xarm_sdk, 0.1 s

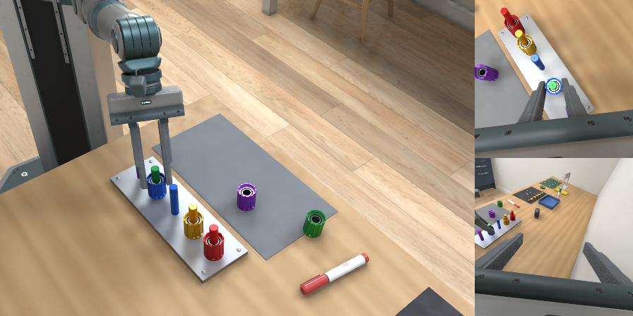R 587 66 341, 34 81 -47, 94 -33 11, 128. L 381 411 49, 40 18 -90, 40 -92 0, 34. Camera 1091 669 839, -71 -11 -70, -17 98 2
right.set_servo_cartesian([587.3, 66.1, 340.7, 166.3, -60.9, 82.6])
right.set_gripper_position(850)
left.set_servo_cartesian([381.2, 410.8, 49.0, -179.9, -25.8, 23.7])
left.set_gripper_position(226)

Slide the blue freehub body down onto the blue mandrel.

right.set_servo_cartesian([587.3, 66.1, 340.7, 166.2, -60.9, 82.7])
left.set_servo_cartesian([381.1, 411.1, 87.6, -179.9, -25.8, 23.7])
left.set_gripper_position(1)
